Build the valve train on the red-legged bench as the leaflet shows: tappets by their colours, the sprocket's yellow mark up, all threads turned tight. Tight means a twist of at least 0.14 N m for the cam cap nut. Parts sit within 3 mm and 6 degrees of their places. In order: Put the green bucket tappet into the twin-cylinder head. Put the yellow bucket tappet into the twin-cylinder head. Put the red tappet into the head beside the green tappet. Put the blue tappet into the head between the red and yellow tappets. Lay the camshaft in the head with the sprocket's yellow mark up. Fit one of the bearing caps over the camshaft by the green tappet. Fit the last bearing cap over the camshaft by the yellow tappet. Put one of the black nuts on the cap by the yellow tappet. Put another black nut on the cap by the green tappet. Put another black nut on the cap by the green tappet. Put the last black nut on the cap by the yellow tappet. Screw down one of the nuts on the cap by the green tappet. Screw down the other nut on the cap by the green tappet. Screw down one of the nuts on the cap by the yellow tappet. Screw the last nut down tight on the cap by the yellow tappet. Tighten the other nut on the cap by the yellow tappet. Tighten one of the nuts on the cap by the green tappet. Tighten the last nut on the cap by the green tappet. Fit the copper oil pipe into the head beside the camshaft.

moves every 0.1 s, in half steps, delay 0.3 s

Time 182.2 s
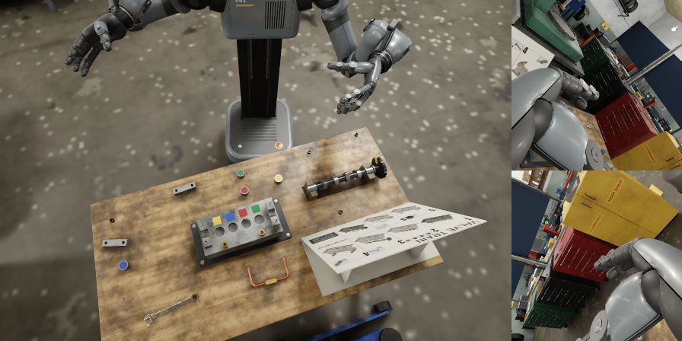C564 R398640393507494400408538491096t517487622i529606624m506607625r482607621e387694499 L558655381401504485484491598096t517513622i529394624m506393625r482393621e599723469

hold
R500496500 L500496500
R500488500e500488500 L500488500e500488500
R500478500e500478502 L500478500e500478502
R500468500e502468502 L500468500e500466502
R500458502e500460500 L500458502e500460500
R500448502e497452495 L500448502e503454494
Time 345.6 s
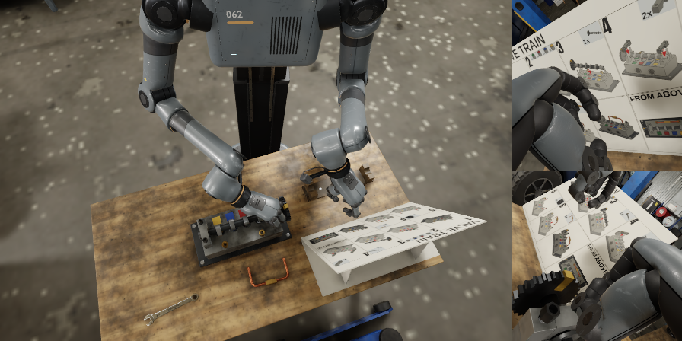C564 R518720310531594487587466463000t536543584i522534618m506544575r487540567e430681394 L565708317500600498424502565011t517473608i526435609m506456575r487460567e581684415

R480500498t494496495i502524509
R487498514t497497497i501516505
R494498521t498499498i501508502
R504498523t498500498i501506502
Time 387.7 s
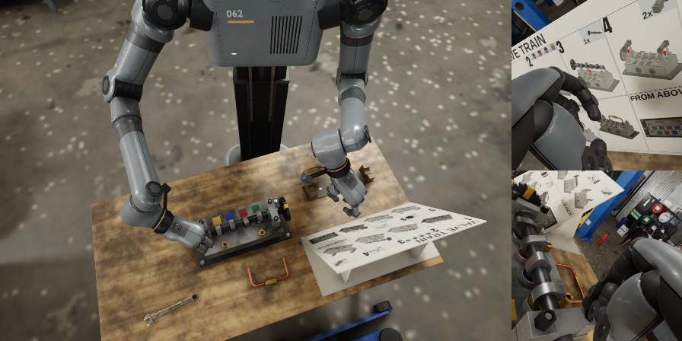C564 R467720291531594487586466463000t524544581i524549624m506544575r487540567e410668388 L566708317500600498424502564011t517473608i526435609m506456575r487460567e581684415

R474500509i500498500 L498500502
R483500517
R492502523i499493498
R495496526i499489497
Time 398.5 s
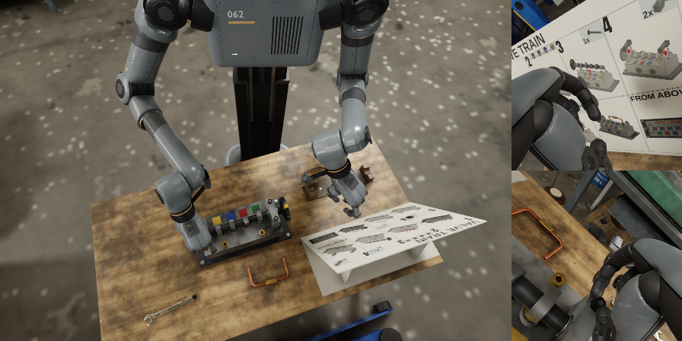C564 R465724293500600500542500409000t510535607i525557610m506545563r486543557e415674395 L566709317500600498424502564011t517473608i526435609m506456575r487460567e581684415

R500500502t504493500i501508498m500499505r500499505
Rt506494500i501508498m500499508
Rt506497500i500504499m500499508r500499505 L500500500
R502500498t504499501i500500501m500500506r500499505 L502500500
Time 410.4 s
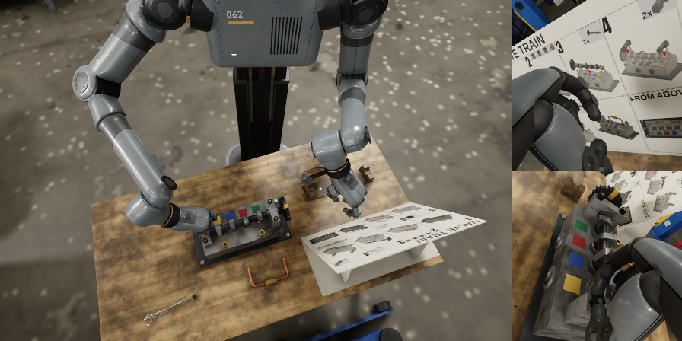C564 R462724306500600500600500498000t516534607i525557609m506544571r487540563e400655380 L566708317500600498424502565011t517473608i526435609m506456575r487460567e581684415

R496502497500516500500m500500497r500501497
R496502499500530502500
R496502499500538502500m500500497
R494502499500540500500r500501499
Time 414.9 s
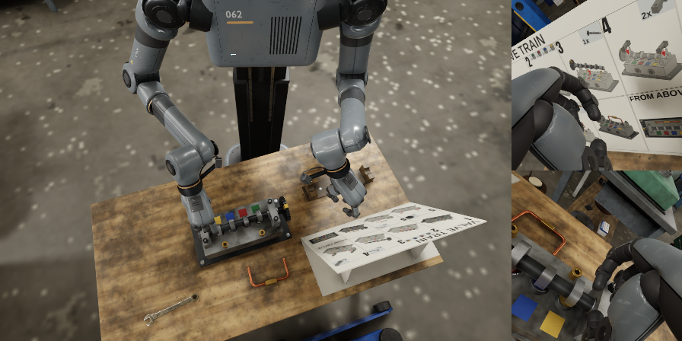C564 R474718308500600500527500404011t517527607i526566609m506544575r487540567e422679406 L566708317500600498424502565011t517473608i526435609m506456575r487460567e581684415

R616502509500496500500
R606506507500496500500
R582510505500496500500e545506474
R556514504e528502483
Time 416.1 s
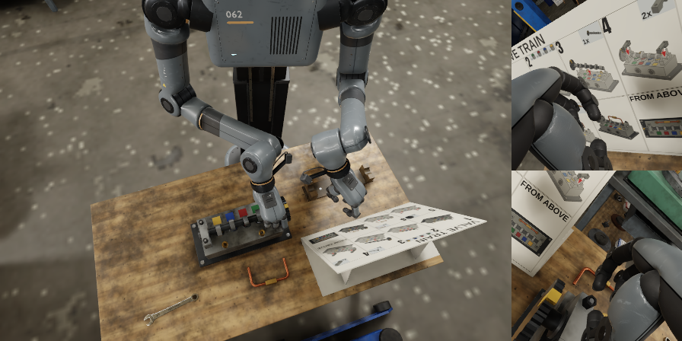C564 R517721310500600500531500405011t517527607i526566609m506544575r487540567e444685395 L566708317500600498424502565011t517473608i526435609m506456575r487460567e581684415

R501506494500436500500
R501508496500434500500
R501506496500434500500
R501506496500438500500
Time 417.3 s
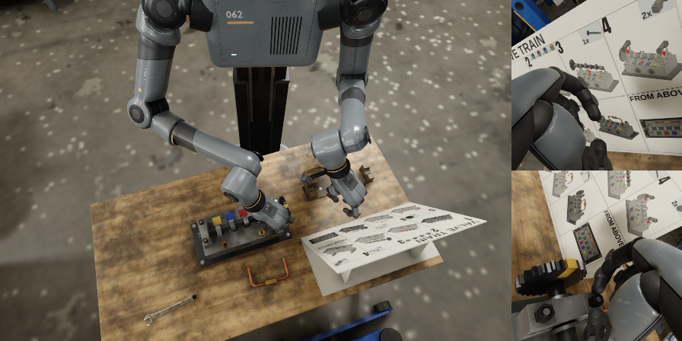C564 R517724308500600500589500454006t517530607i525561609m506544575r487540567e428675376 L566708317500600498424502565011t517473608i526435609m506456575r487460567e581684415

Rt500503500
Rt500504500
Rt500504500
Rt500499500
Rt501507496i499492496m500500499r500500498
Rt503515491i499484491m500500497r500500497
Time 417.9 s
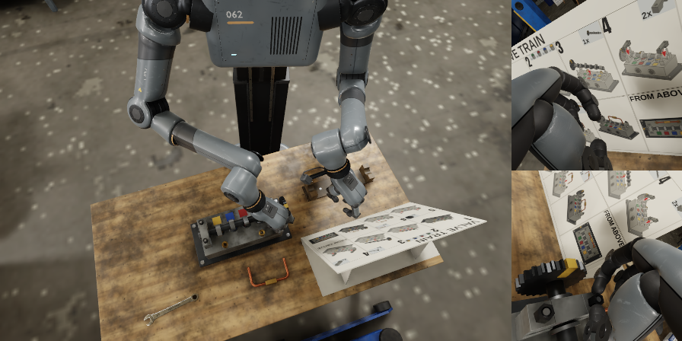C564 R517724308500600500589500454001t517534608i525561609m506544575r487540567e428675376 L566708317500600498424502565011t517473608i526435609m506456575r487460567e581684415

Rt504521488i499481488
Rm500500497r500500497
Ri498481488m500500497r500500497
Rm500500497r500500497
Rt505520488m500500497r500500497
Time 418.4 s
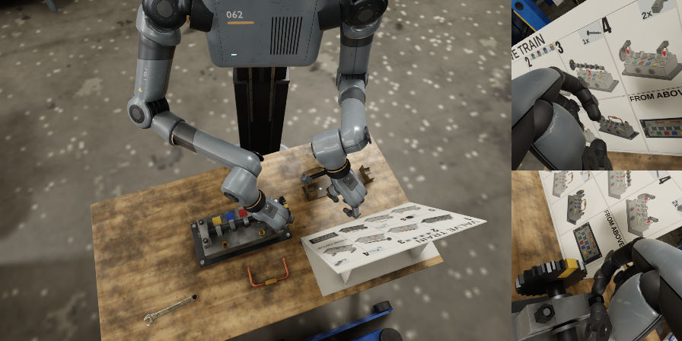C564 R517724308500600500589500454000t517535607i525559608m506544572r487540564e428675376 L566708317500600498424502565011t517473608i526435609m506456575r487460567e581684415

R500500500500502500500m500500497r500500497
R500500500500516500500
R498500500500530500500m500500497r500501498
R498500500500538500500
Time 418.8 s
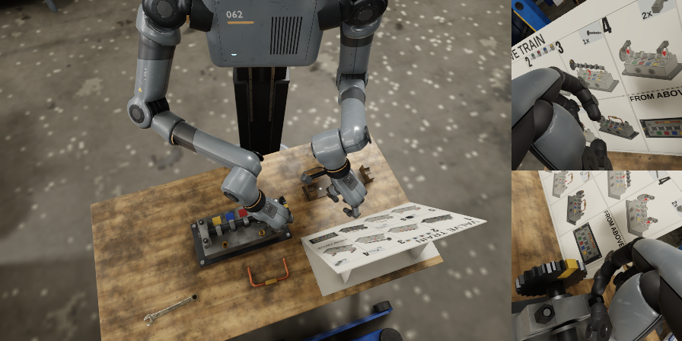C564 R517724308500600500589499454000t516536607i525559608m506544568r487540560e428675376 L566708317500600498424502565011t517473608i526435609m506456575r487460567e581684415

R498500500502540502500
R498500500502540502500m500501498r500501499
R498500500500538500500
R496500499500538500500
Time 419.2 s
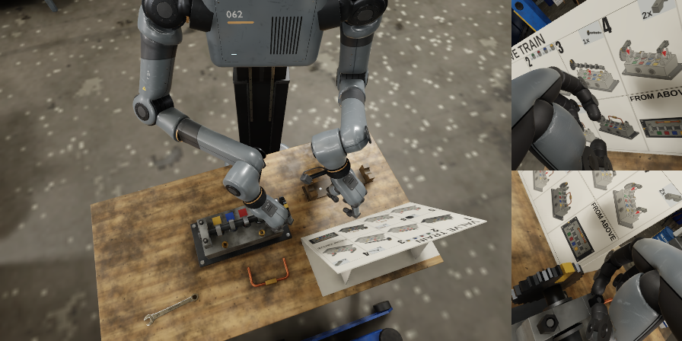C564 R517724309501600500577499436000t515536607i525559609m506544565r487541558e432679384 L566708317500600498424502565011t517473608i526435609m506456575r487460567e581684415

R496500499500540500500
R496500499500540500500
R496500499500540500500
R496500499500540500500e526508513
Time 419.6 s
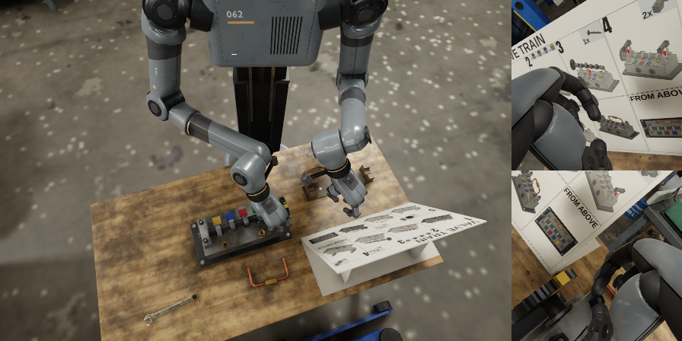C564 R517724309500600500555500417000t514536607i525559609m506545563r487542557e439683391 L566708317500600498424502564011t517473608i526435609m506456575r487460567e581684415

R494500499502540500500e509502494
R494502501502540500500e500496480
R492502501500538500500t511520487i499481486r500501499e505496483
R492502501500540500500e508496481 L496500499
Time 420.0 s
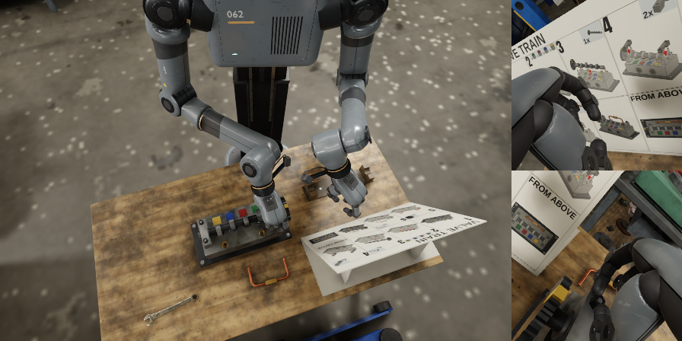C564 R517724310500600499528499404000t512536607i525559609m506545563r487542557e445685394 L566709317500600498424502564011t517473608i526435609m506456575r487460567e581685415

R491502503502538500500e505496474
R491502503502524500500e502496480
hold
hold
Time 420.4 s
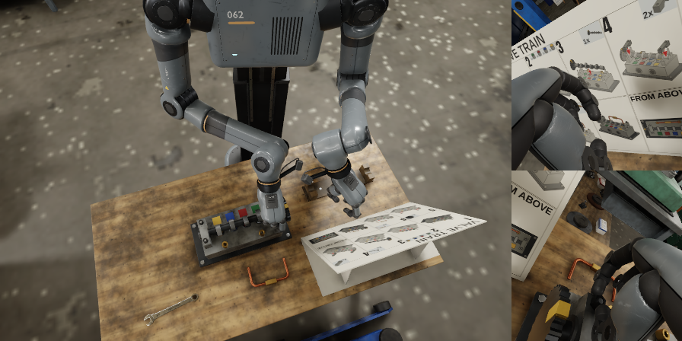C564 R518724310500600499500499400000t511537607i525559609m506545563r486543556e446684390 L566709317500600498424502564011t517473608i526435609m506456575r487460567e581685415

hold
Rt507511495i499490494
R491502503t500499500i500499500 L498498502
Ri500501500
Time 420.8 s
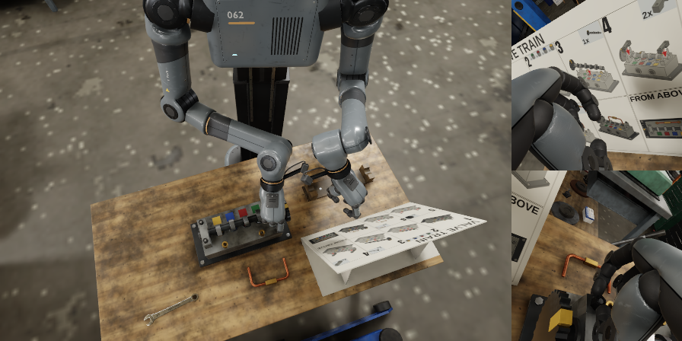C564 R518724310501600499494500400000t510537607i525559609m506545563r486543556e446684389 L566709316500600498424502565011t517473608i526435609m506456575r487460567e581685415

Rt500498500i500502500
Rt500497500i500502500
Rt500496500i500502500
Rt502491501i501507499m500499504r500499504
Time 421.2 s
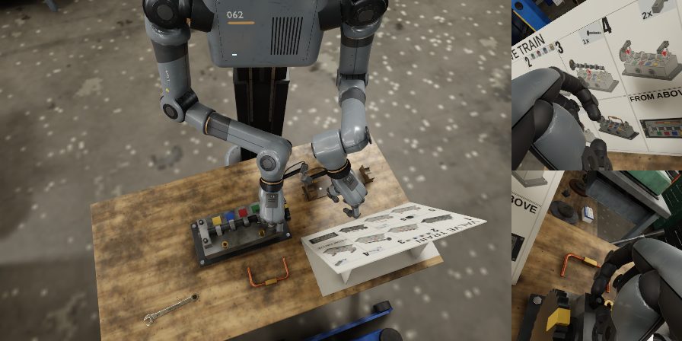C564 R517724310500600500493500400000t510536607i525561609m506545563r486543556e446684389 L566708317500600498424502565011t517473608i526435609m506456575r487460567e581685414

Rt505492501i501508499m500500506r500497506
R502500500t505495500i500505499m500501507r500497507
Rt504498500i500500501m500500506r500499506 L500500500
R500500500t503499500i500498501m500499505r500500504
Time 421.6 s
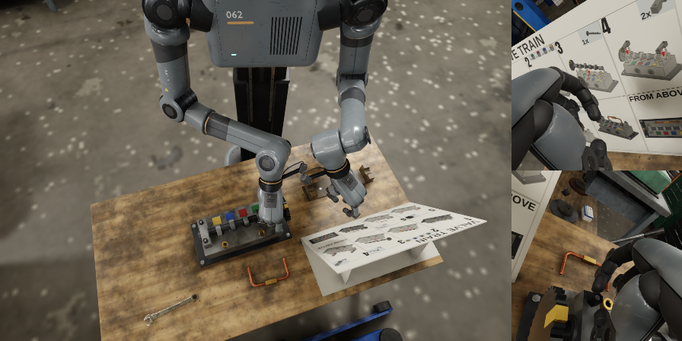C564 R516725310500600500493500400010t512528608i526567609m506544567r487542560e446684389 L566708317500600498424502565011t517473608i526435609m506456575r487460567e581685414

Rm500499504r500500503
Rt501500500i500499500
hold
hold
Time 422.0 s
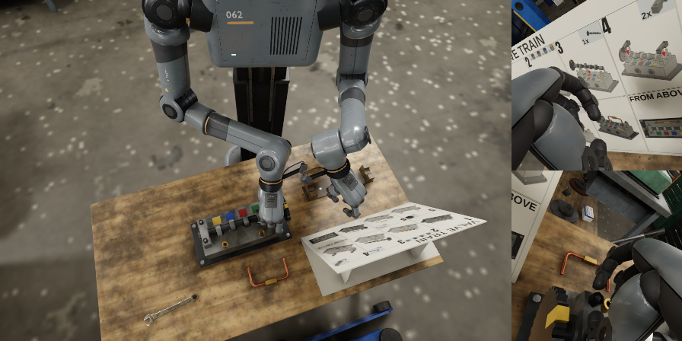C564 R517725310500600500493500400012t517526608i526567609m506544573r487540565e446684389 L566708317500600498424502565011t517473608i526435609m506456575r487460567e581685415

R497476504
R496454513500504500500
R488456545500510500500
R481474574500514500500
R479504569500514500500e481506547
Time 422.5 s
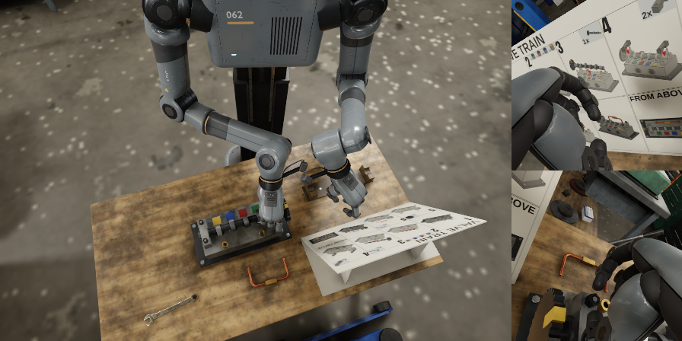C564 R516720311500600500492500400012t517526608i526567609m506544575r487540567e446684389 L566709317500600498424502565011t517473608i526435609m506456575r487460567e581685415

R485524548500510500500
R494524521
hold
hold
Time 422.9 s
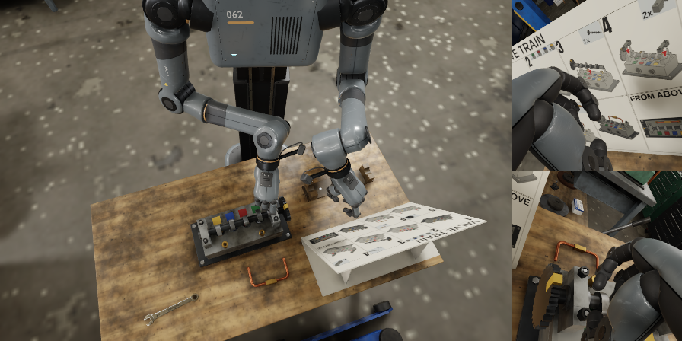C564 R513719324501600499483499401012t517526608i526567609m506544575r487540567e443685399 L566708317500600498424502565011t517473608i526435609m506456575r487460567e581685415

hold
R500502500500472502500
R500504498500444502500
R499506496500432500500
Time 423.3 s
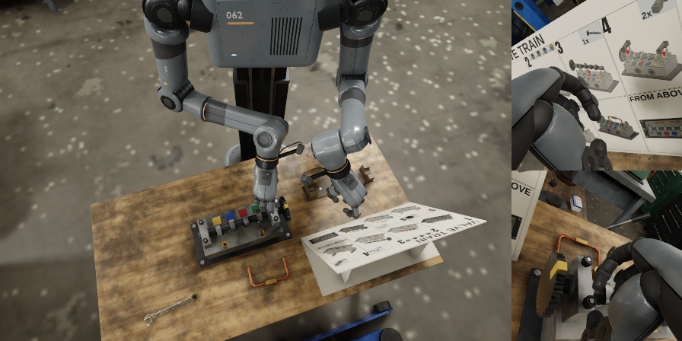C564 R513721325500600500483500401012t517526608i526567609m506544575r487540567e443685400 L566709316500600498424502565011t517473608i526435609m506456575r487460567e581685415

R497506493500432498500
R499504494500432500500e431464457
R501504496500432500500
R501506496500430500500
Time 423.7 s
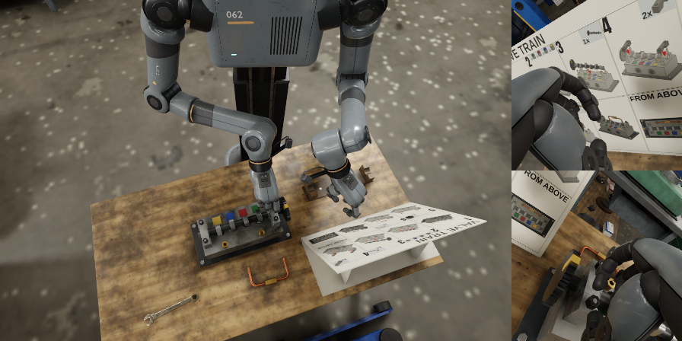C564 R513722324500600500528500404012t517526608i526567609m506544575r487540567e430681395 L566708317500600498424502565011t517473608i526435609m506456575r487460567e581685415

R501508496500436500500
R499510496500452498500
R498512498502472498500t500502500i500497500
R500508500t500504500i499495500
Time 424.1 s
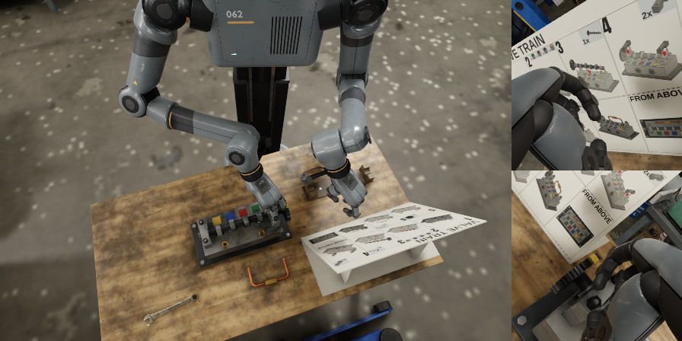C564 R513723323499600499570500429012t517526608i526567609m506544575r487540567e418672383 L566708317500600498424502565011t517473608i526435609m506456575r487460567e581684415

R502502502500496500500t500504500i499495500
Rt500503500i499495500
R500500500t500502500i499494500
Rt500502500i499495500
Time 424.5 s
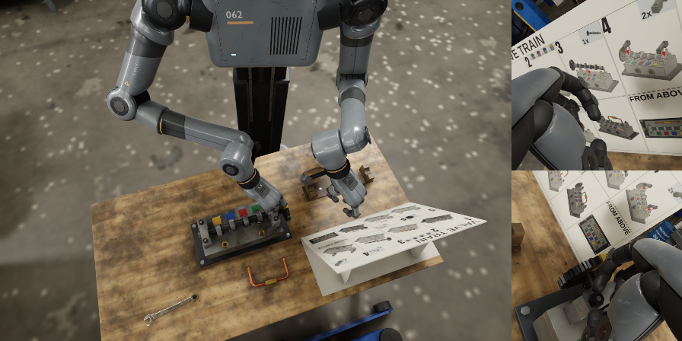C564 R513724322500600500579500438007t517529608i525562609m506544575r487540567e415669380 L566708317500600498424502565011t517473608i526435609m506456575r487460567e581684415

Rt500502500i500500499
Rt500503500
Rt501502498i500494497
R498500500t502510495i499486493m500500497r500500498
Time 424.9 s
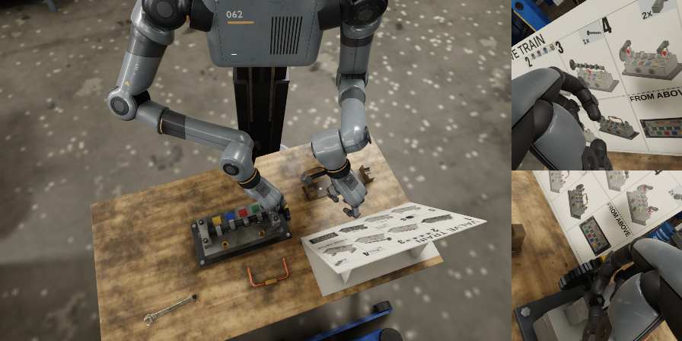C564 R513724322500600500579500439003t517532608i525559609m506544575r487540567e416669380 L566709317500600498424502565011t517473608i526435609m506456575r487460567e581684415

Rt502511494i499484492r500500497
Rt502512494i499484490m500500497
Rt503514493i499483489m500500497r500500497
Rt503516491i499481487m500500497r500500497
R496500501500504500500t503518490i498479486m500500497
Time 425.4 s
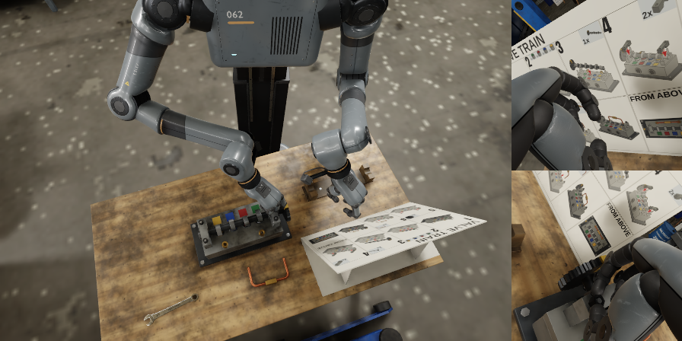C564 R513724322500600500579500439001t517533607i525558609m506544572r487540564e416669380 L566709317500600498424502565011t517473608i526435609m506456575r487460567e581684415

R496500501500518500500t503519489i498479485m500500497r500500497
R496500501500532500500t504519489m500500497
R496500501502538502500m500500497r500501497
R494500501502540502500
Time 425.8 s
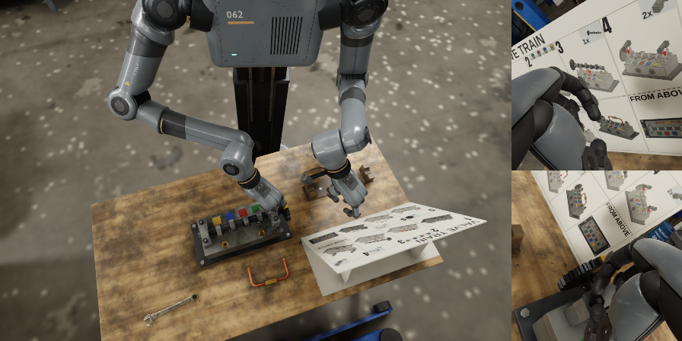C564 R513724322501600500576499435001t516533607i525558610m506544568r487540561e416671382 L566709317500600498424502565011t517473608i526435609m506456575r487460567e581684415

R494500501500542500500i498478484m500501497r500501498
R494500501500542500500e529524532
R494500501500540500500
R494500501500540502500r500501499
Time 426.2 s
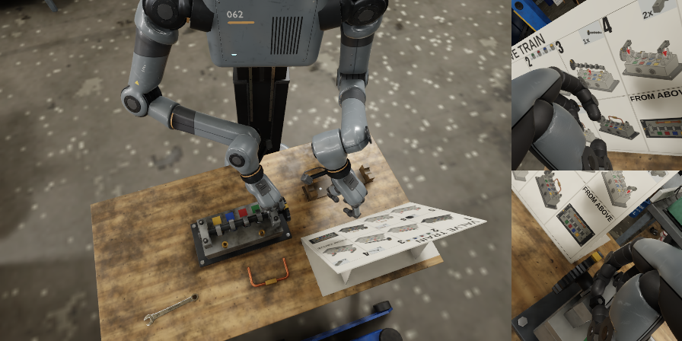C564 R513724322501600500554500416001t514534607i525558610m506544565r487541558e422677390 L566709317500600498424502565011t517473608i526435609m506456575r487460567e581684415

R494500501502542502500
R493500503502542500500
R495500503500540500500
R495500505500540502500
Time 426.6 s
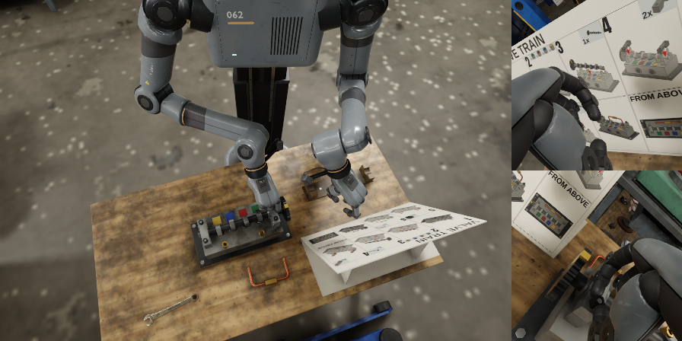C564 R513725323500600500528500404000t514535606i525557609m506545563r487542557e430681395 L566709317500600498424502565011t517473608i526435609m506456575r487460567e581685415

R495500505500540500500
R495500505502540500500t509518489r500501500e541510511
R495500505502542500500
R495500505502542500500e533504496
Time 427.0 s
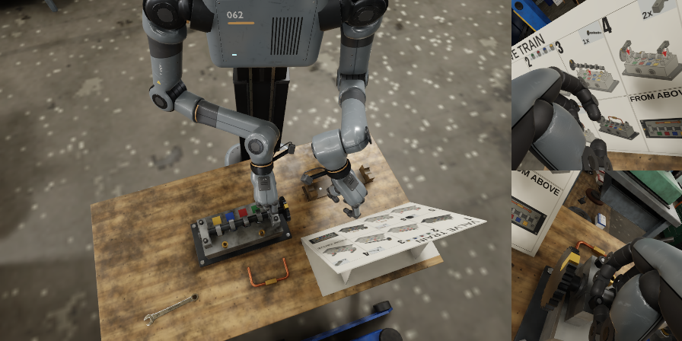C564 R513725323500600499499499400000t512535606i525557610m506545563r487542557e439684400 L566709316500600498424502565011t517473608i526435609m506456575r487460567e581685415

R495500507500542500500e527502485
R497500508500542502500e532502490
R497500508502542500500
R497500508502538500500
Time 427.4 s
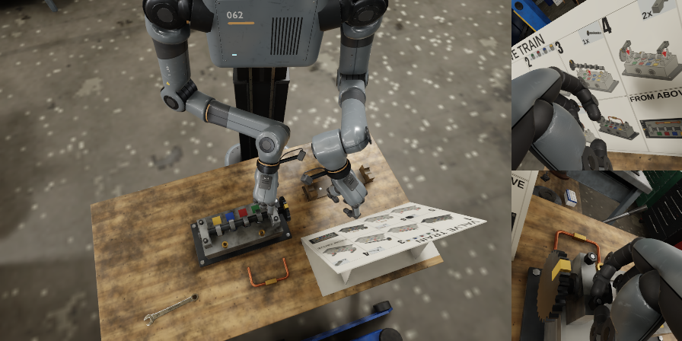C564 R513725323501600499471500404000t512535607i525557610m506545563r486543557e446686399 L566709316500600498424502565011t517473608i526435609m506456575r487460567e581685415

R497500508502526500500t513518489
hold
hold
Rt511514492i499484489
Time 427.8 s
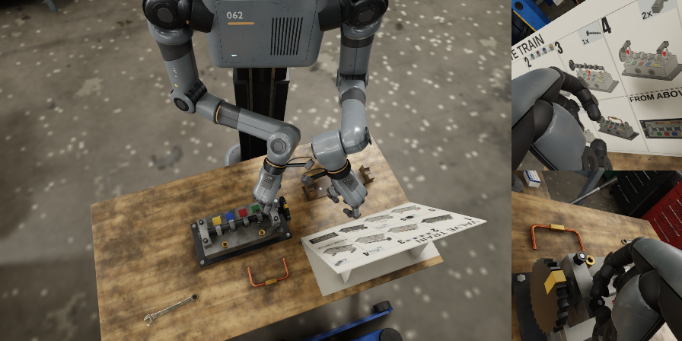C564 R513725323500600500448500414000t510536606i525557609m506545563r486543557e454686399 L566709316500600498424501565011t517473608i526435609m506456575r487460567e581684415

Rt504505498i500494497
Rt500499500i500501500
Rt500498500
Rt499497500i500502500
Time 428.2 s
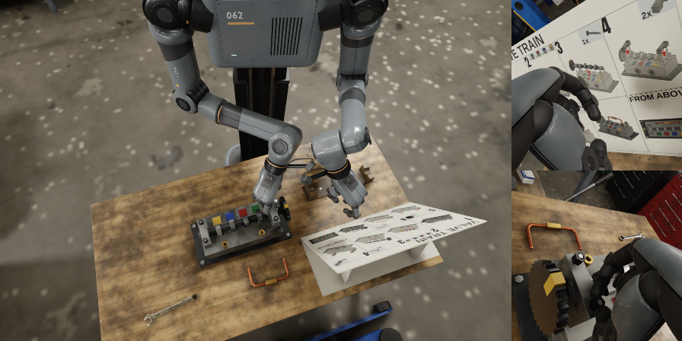C564 R513725323501600500448500415000t510535606i525557610m506545563r486543557e454686399 L566709316500600498424501565011t517473608i526435609m506456575r487460567e581684415

Rt499497500i500502500
Rt501494500i501505499m500500502r500499502
Rt504493501i501508498m500499506r500499505
Rt506494501i501508498m500498507r500499505
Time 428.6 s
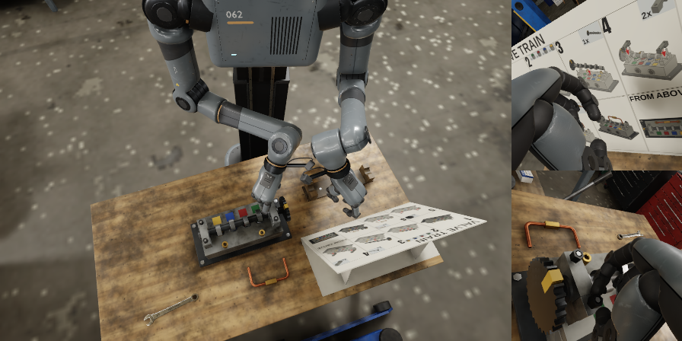C564 R512725324500600500447500415003t510533606i525560610m506545563r486543557e454686399 L566708317500600498424502565011t517473608i526435609m506456575r487460567e581684415

Rt505497501i500503500m500499507r500499505
Rt504499501m500500506r500499505
Rt502500500r500499504
Ri500499500r500499503
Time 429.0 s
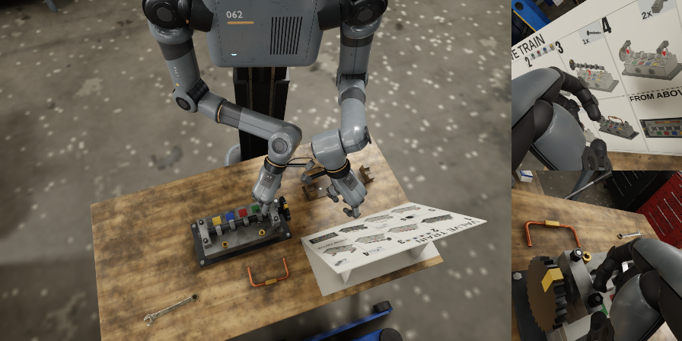C564 R512725324500600500447500415012t515526607i526568608m506543570r487542562e454686399 L566708317500600498424502565011t517473608i526435609m506456575r487460567e581684415

Rm500500501
hold
Re493500493
Re475496467
R500502502e458488442
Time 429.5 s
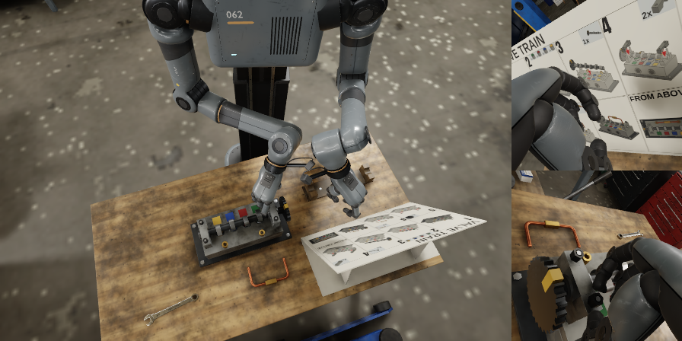C564 R512725324500600500447500415012t517526607i526567609m506544574r487540566e454686399 L566708317500600498424502565011t517473608i526435609m506456575r487460567e581684415

Re452482426
Re455476423
R500500502e461470422
R500502502e465464423
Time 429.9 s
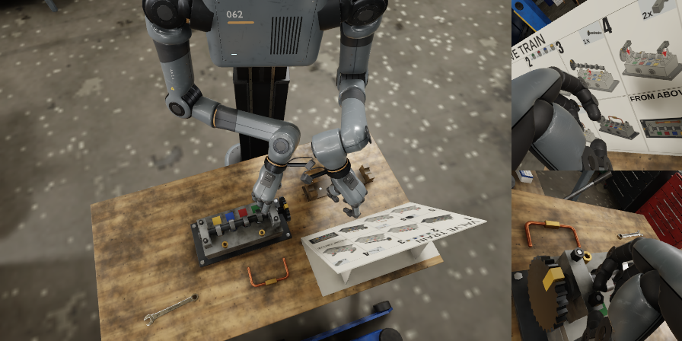C564 R512725324500600500447500415012t517526607i526567609m506543575r487540566e447684389 L566708317500600498424502565011t517473608i526435609m506456575r487460567e581684415

R500502502e473460424
R498502502502498500500e477454423
Re483450426
R500502500502500500500e491446427
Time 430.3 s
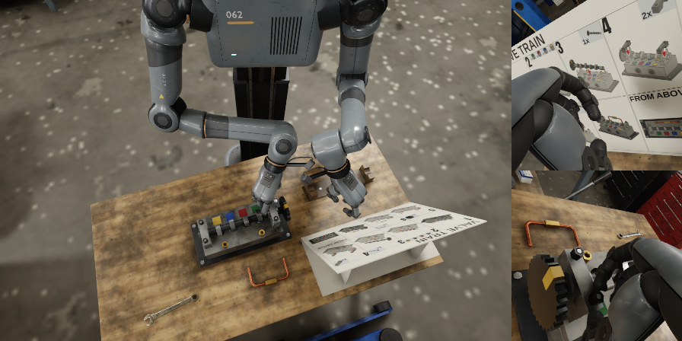C564 R512725324500600499447499415012t517526607i526566609m506543575r487540566e439676372 L566708317500600498424502565011t517473608i526435609m506456575r487460567e581685415

R500502502i500500501e497442428
Re502438431
R498504502e508432434
Re515430440
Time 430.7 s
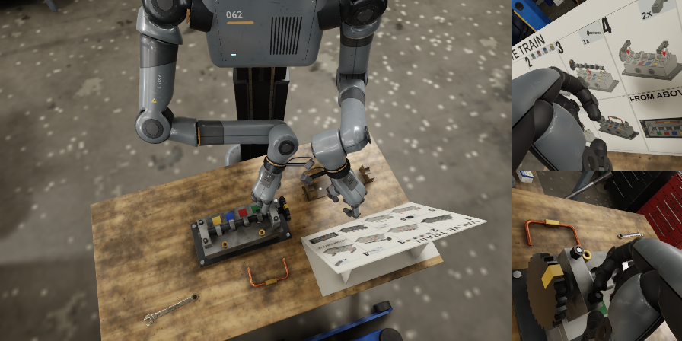C564 R512724324500600499447499415012t517526607i526566608m506543575r487540566e437665356 L566709317500600498424502565011t517473608i526435609m506456575r487460567e581685415

R498504502504500501500e521428443
Ri500501502e528426446
R498502502e531426453
R498486502i500502502e520444469
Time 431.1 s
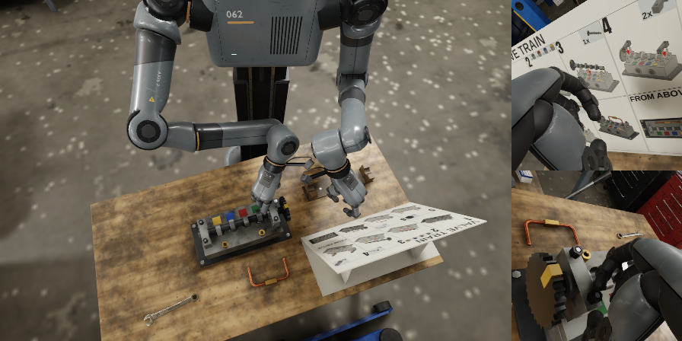C564 R512724324500600499447499415011t517527607i526565608m506543575r487540566e439654346 L566708317500600498424502565011t517473608i526435609m506456575r487460567e581684415

R500468502i500503502e503468486
R502454500i500501500e493478493
R500452500e493476493
R500452500e498468489
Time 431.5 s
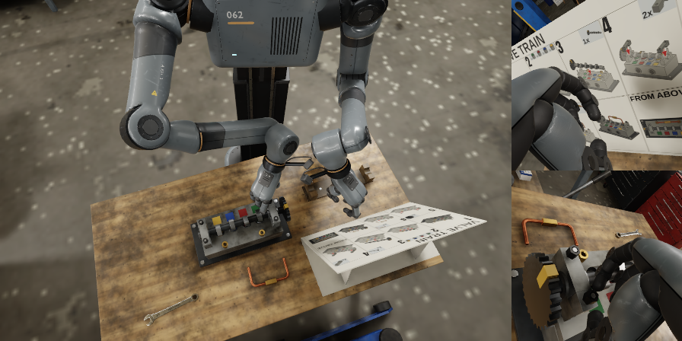C564 R512721324500600500447500415012t517527607i526566610m506543575r487540566e443638336 L566709317500600498424502565011t517473608i526435609m506456575r487460567e581685415

R502456500e500468490
R502472500500500502500
hold
hold
